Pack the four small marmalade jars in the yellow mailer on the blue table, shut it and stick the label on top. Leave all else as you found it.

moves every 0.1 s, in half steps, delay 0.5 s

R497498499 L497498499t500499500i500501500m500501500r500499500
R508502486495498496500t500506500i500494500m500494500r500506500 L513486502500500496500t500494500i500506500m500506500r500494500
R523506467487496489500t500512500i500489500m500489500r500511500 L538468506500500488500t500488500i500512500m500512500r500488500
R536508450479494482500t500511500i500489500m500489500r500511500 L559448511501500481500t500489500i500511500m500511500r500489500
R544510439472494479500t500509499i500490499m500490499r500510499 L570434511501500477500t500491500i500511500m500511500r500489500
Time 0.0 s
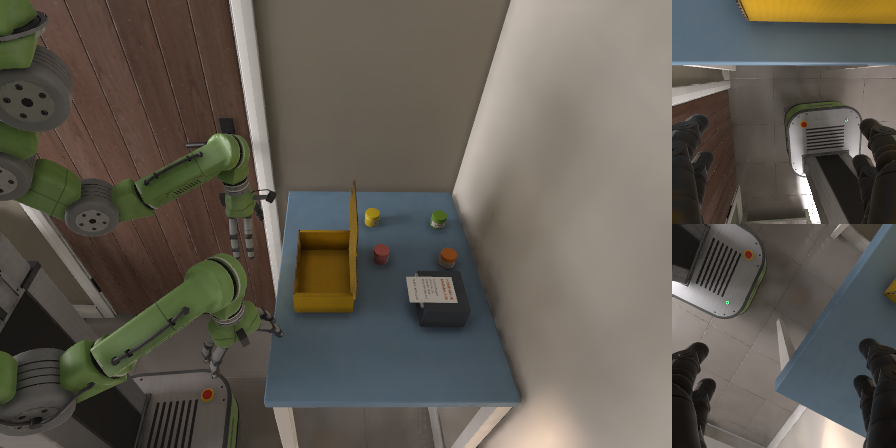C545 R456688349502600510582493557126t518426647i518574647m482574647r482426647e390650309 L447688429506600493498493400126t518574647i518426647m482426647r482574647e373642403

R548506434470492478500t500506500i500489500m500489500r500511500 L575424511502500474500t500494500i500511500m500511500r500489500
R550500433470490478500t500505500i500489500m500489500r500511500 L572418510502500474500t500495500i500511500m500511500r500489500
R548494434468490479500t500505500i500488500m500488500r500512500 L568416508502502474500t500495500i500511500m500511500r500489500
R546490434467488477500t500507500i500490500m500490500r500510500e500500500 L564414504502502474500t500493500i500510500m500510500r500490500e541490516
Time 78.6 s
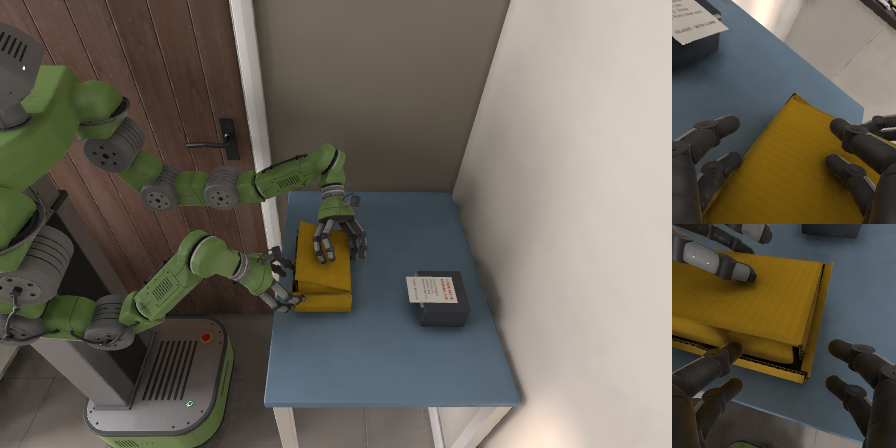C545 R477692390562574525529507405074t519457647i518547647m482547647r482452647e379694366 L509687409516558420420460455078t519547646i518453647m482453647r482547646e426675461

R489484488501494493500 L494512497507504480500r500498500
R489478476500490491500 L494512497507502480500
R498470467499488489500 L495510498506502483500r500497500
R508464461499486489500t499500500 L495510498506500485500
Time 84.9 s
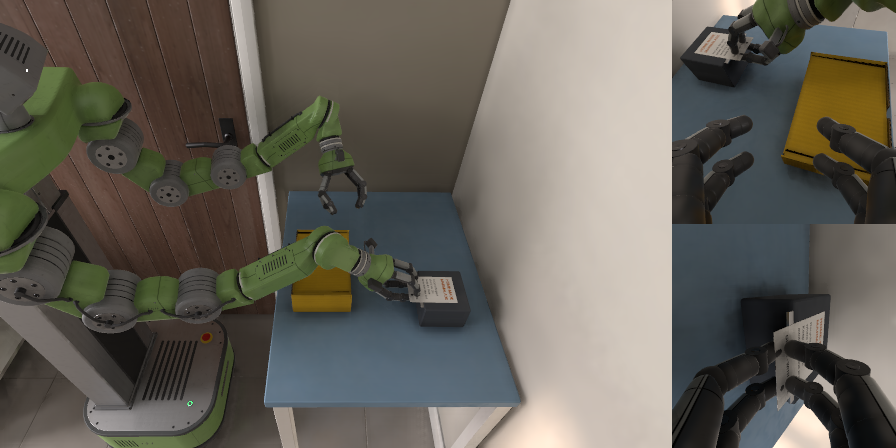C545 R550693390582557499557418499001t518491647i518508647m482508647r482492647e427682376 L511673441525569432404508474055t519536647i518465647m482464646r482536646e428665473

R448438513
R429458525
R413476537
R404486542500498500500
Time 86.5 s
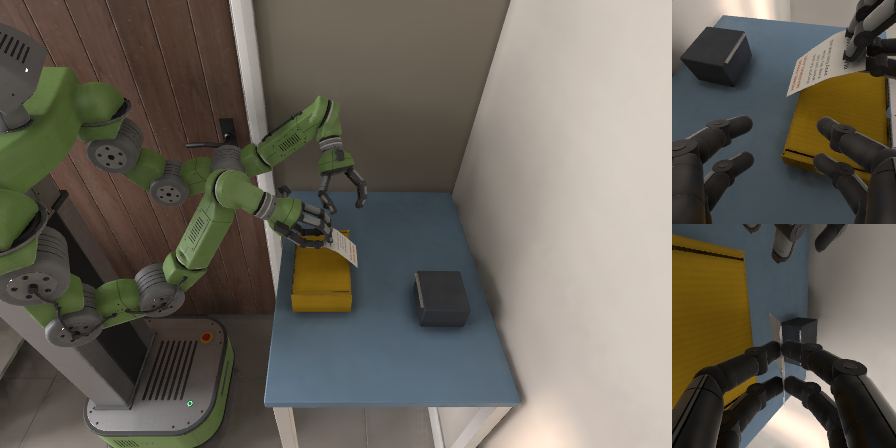C545 R498668410583556501556417500000t518491646i518505647m482506647r482493646e399689384 L511673441525569432404508474055t519536647i518465647m482464646r482536646e428665473

R489528497 L501500481499504498500
R486534496500498500500 L501502472499506498500
R485536497 L499502466499508498500
R483536498 L499504457499510498500
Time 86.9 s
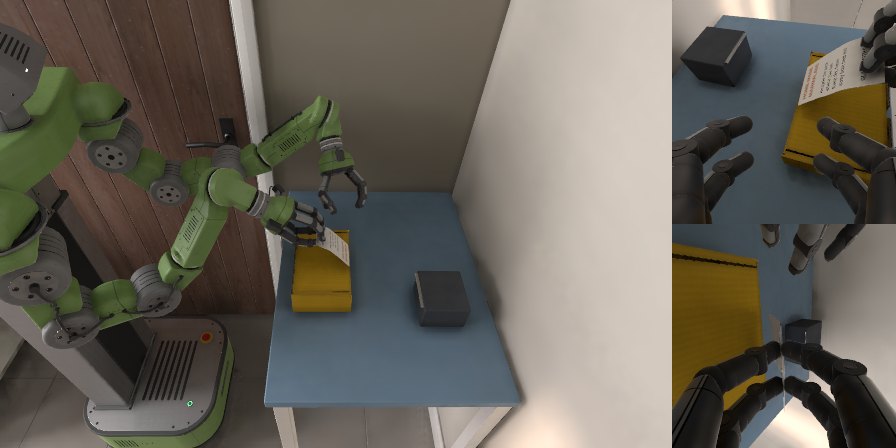C545 R494669412582557501557418501000t518491646i518505647m482506647r482493646e398690384 L511673441525569432404508474055t519536647i518465647m482464646r482536646e428665473

R481534499 L499506448496510497500
R479532500 L498510435495514498500
R481528499 L497514424495516498500
R487518498 L498516426495514498500
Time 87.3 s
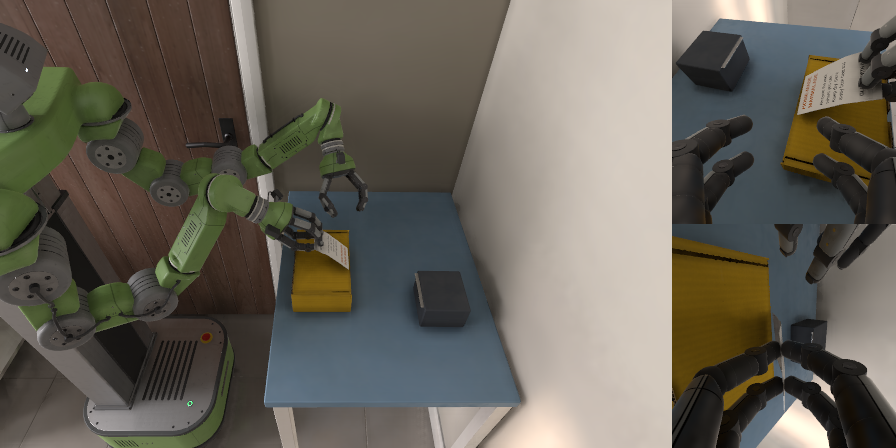C545 R492674412582557501557418501000t518491646i518505647m482506647r482493646e395693383 L511673438523569431403509476055t519536647i518465647m482464646r482536646e429665471

L499518436495510498500
L496524456
L494526476
L493530488
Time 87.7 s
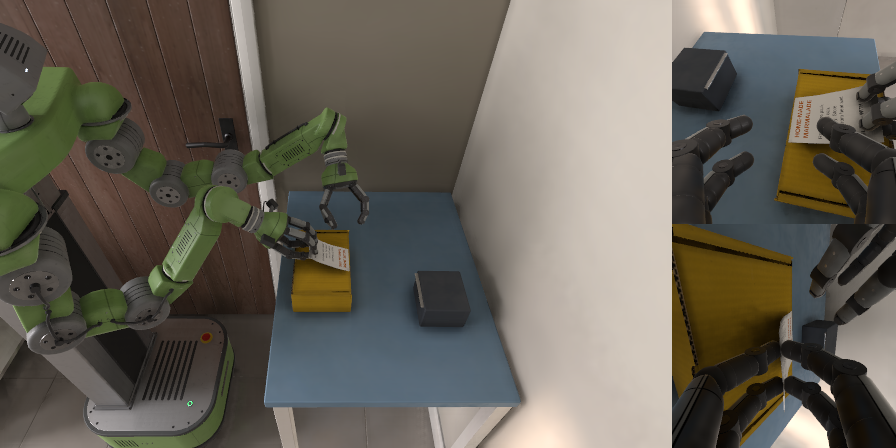C545 R488682412582557501557418501000t518491646i518505647m482506647r482493646e389698380 L511675427518567428402509485055t519536647i518465647m482464646r482536646e430665467

L494532494
L495534503
L498530508
L502528512
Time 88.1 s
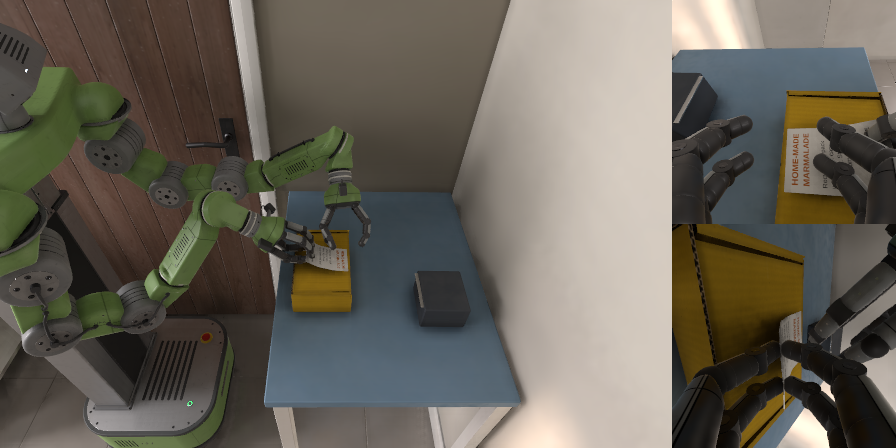C545 R487684412582557501557418501000t518491646i518505647m482506647r482493646e387699379 L511679413512565425401509492055t519536647i518464647m482464646r482536646e432667461

L509536516503502501500
L508536514
Lr500499502
hold
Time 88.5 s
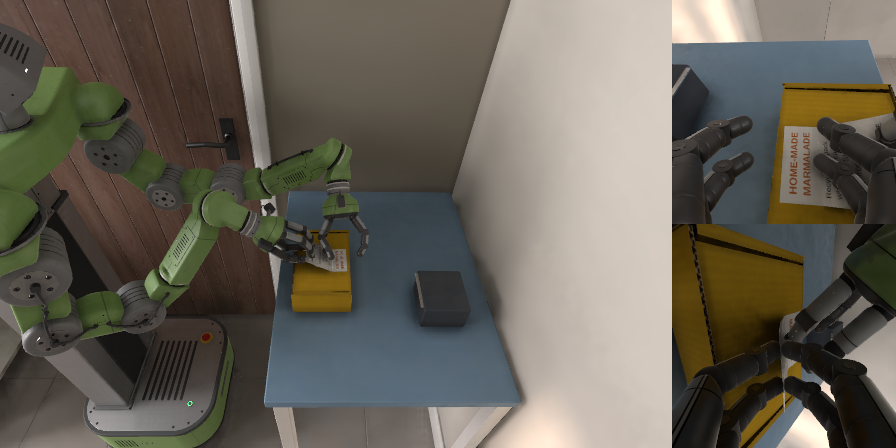C545 R487684412582557501557418501000t518491646i518505647m482506647r482493646e387699379 L510686411512564424401510492055t519536647i518464647m482464646r482536646e430672460

Lr500498502
R500498500501500502500i500498499m500497499r500504498 Lr500497502
R500498500500494512500t500501500i500499500m500499500r500501500
R500498500498484522500t500499500i500501500m500501500r500499500 Lr500497502
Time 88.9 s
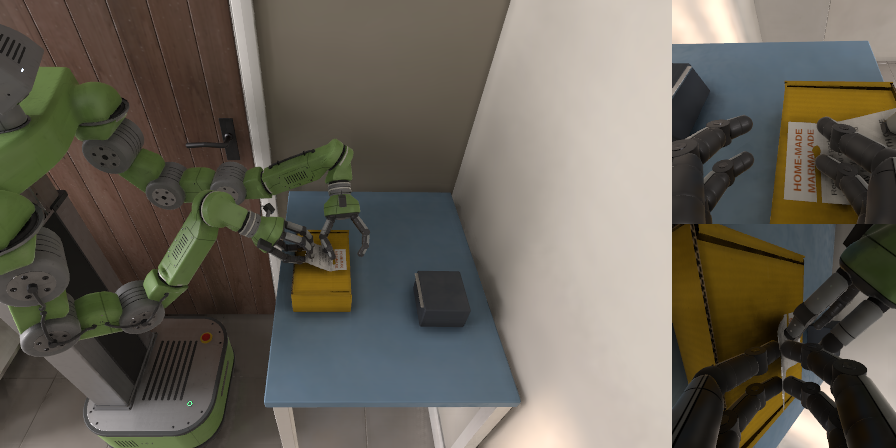C545 R487684412582557501557418501000t518491646i518505647m482506647r482492647e387699379 L511687412512563423401509492055t519536647i518464647m482464646r482538645e431671461

R500500500498478526500t500499500i500502500m500501500r500498500 Lr500497502
R497500499497474527500t500499499m500502500r500497500
R497498499495470523500t500498499i500503500m500503500r500497500 Lr500496502
R496498500496468521500t501495499i500507500m500507500r500493501
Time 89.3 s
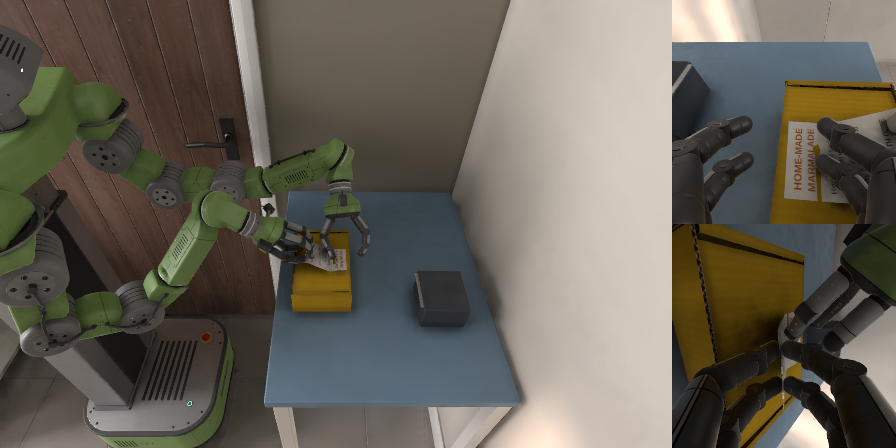C545 R487684412582558502558418501000t518491646i518505647m482506647r482492647e388699379 L511687412511563423401508492056t519536647i518464647m482464646r482538646e431671461

R494498501496466518500t501493499i500509500m500508500r500491501 Lr500495502
R492498502495468516500t502493499r500491501 Lr500494502
R486496503497480511500t502493499r500494501 Lr500493502
R479496500499492507500t501497500r500496500 Lr500492501
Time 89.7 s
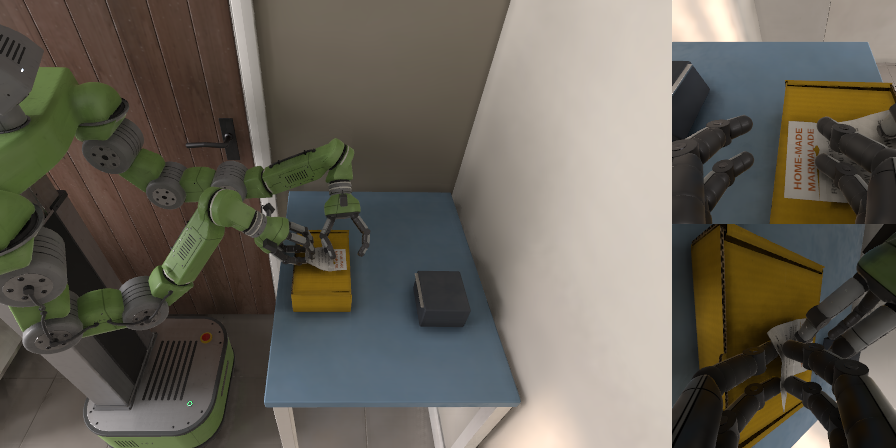C545 R486685411570571512570429511002t517489648i518507647m482507647r482491646e393693378 L511687413511563423401508492056t519536647i518464647m482464646r482538646e431671461

R477498495498498505500t500502501 Lr500491501
R477498495t500504501r500500499
R474498494503500496500r500503500 Lr500492501
R472496486505500488500 Lr500493501
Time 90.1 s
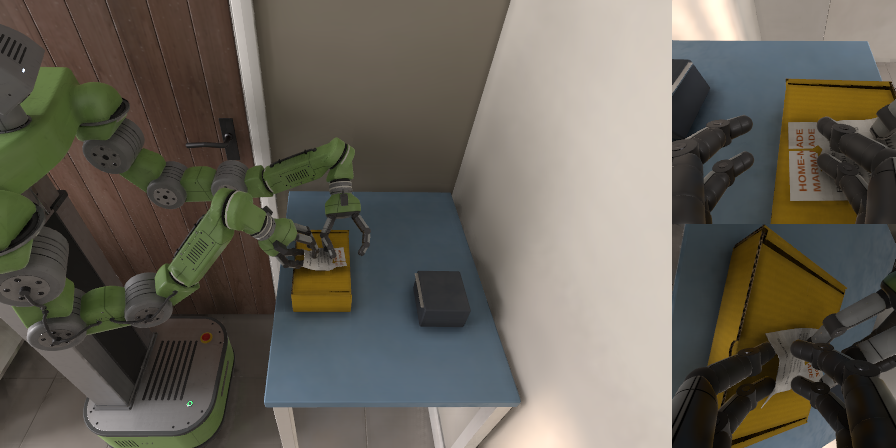C545 R486686411556580523574440531015t518484646i518514647m482515647r482484647e398687376 L512687413511563423401507492056t519536647i518464647m482464646r482540647e432670462

R476488472509500479500
R484480459512500473500
R506478444512504473500
R529480436510508476500 Lr500492500
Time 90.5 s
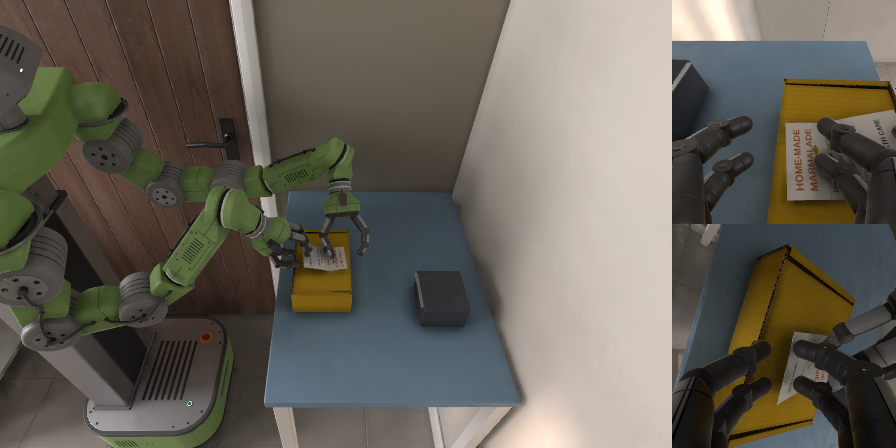C545 R480685411552582524574442534018t519483647i518516647m482516647r482481647e395686376 L511687413511563423401507492056t519536647i518464647m482464646r482537647e431671462

R534486442508510482500
R530492456506508485500
R520496478
R510500494501502497500
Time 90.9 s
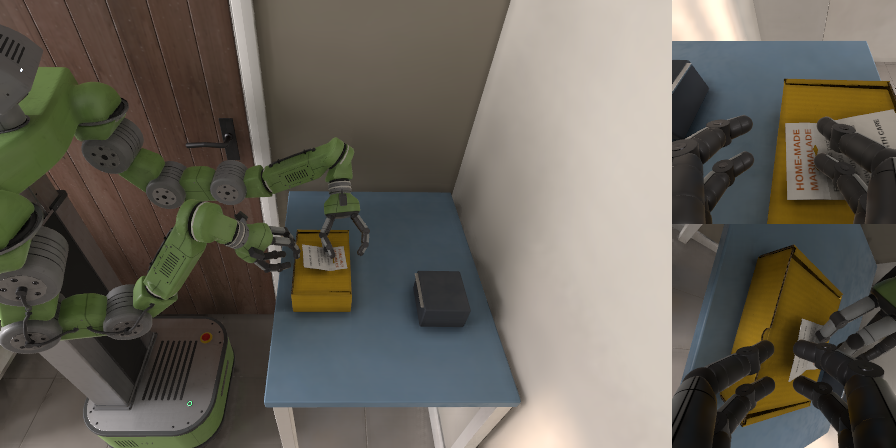C545 R474681405564571530564429529016t519484647i518516647m482516647r482483647e386694370 L511687413511563423401507492056t519536647i518464647m482464646r482537647e431671462

hold
hold
Lr500491501
hold
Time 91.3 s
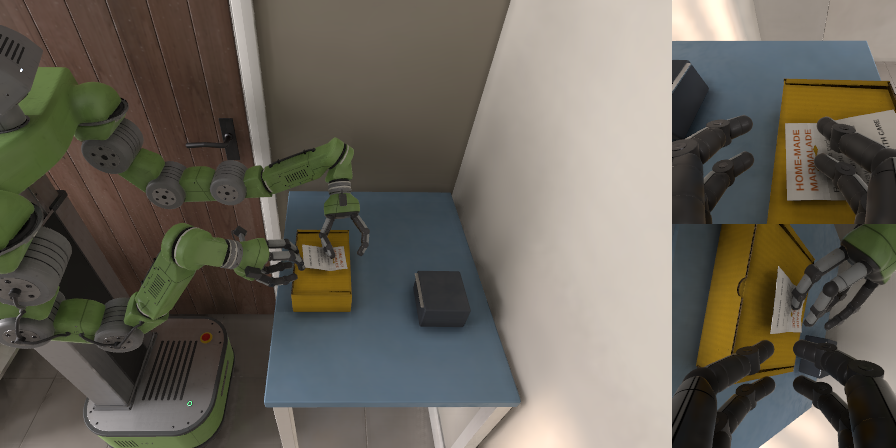C545 R480677393576558530554419521016t519484647i518516647m482516647r482484647e383699366 L511687413511563423401508492056t519536647i518464647m482464646r482537646e431671462

R505504502
R507506505
R509506504
Re528518505 Le496532500
Re527518503
hold
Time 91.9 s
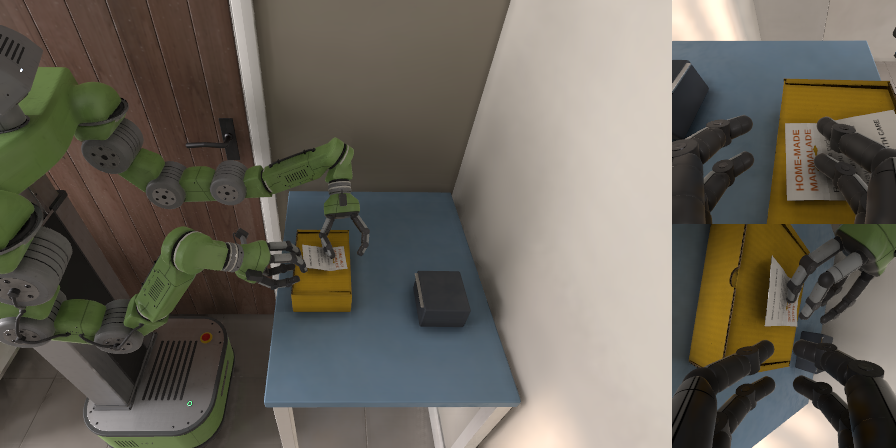C545 R481677392577557530553418520016t519484647i518516647m482516647r482484647e383699366 L511687413511563423401508492056t519536647i518464647m482464646r482537646e431671462

hold
R515488482t500496500i500504500m500504500r500496500 L504518503504498495500t500494500i500505500m500505500r500492500
R529474461500496500500t500490500i500510500m500510500r500491500e536482487 L502500499504496495500t500489500i500511500m500510500r500488500
R534466449t500485500i500514500m500515500r500486500e547474481 L502488495502494495500t500487500i500512500m500512500r500487500
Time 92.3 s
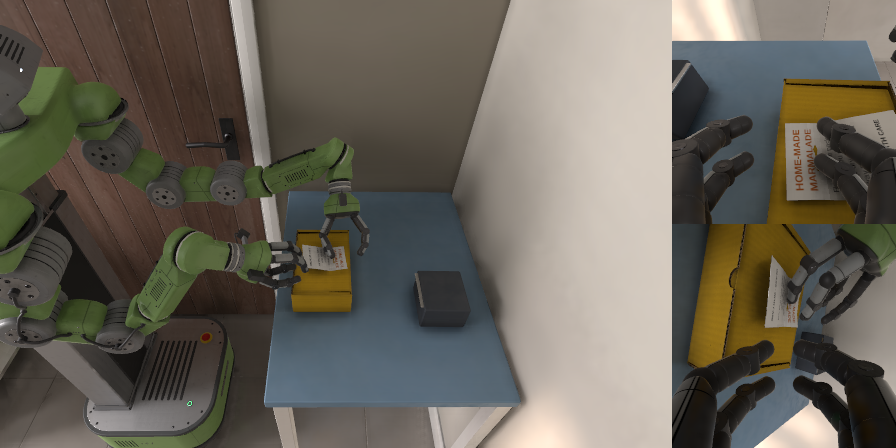C545 R481677392577557530553418520016t519484647i518516647m482516647r482484647e385700366 L511687413511563423401508492056t519536647i518464647m482464646r482537647e432672462

R533462445501496502500t500483500i500517500m500517500r500483500 L497480490500490496500t500487500i500512500m500512500r500488500
R527458442500496500500t500483500i500518500m500518500r500482500 L489482488501484497500t500487500i500512500m500512500r500488500
R524458444499496498500t500483500i500518500m500518500r500482500 L485490485500476500500t500494500i500513500m500512500r500487500
R522464453499496498500t500484499i500518499m500518499r500482499 L489496483497470504500t500493500i500506500m500505500r500492500
